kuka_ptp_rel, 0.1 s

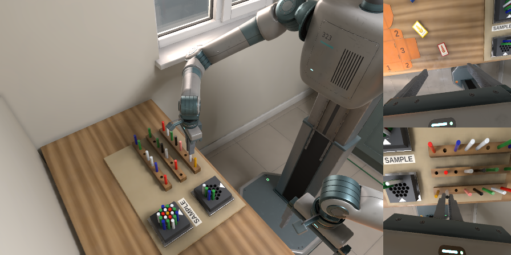R joints 38 42 -54 109 55 -98 64, 521 -258 114, -1 0 -100, -21 -98 0, 11. L joints 76 55 -83 117 -99 90 -119, 529 294 272, 0 0 -100, 0 -100 0, 128. Torso joints 945. Base. Camera 944 355 1049, -39 -56 -73, -82 58 -1

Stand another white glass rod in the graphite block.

R: PTP_REL {A1 1.90, A2 0.21, A3 0.06, A4 1.38, A5 1.95, A6 -1.75, A7 1.38}
R: GRIP(0.0)
